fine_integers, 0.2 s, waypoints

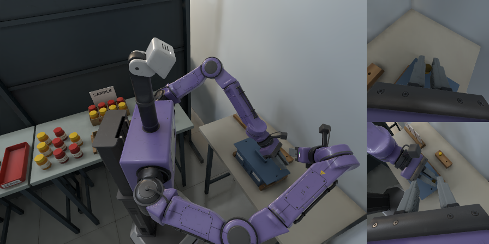R 608 -82 312, 4 67 -74, 100 -6 0, 38. L 622 -31 148, 60 -52 -61, -65 -76 0, 16. Base. Camera 202 -537 934, -3 71 -70, 100 1 -3
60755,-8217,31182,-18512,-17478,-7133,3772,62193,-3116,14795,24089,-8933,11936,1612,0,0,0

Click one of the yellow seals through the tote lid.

60773,-8206,31177,-18515,-17478,-7137,3772,60682,-5128,14121,23746,-9452,11769,47,0,0,-1
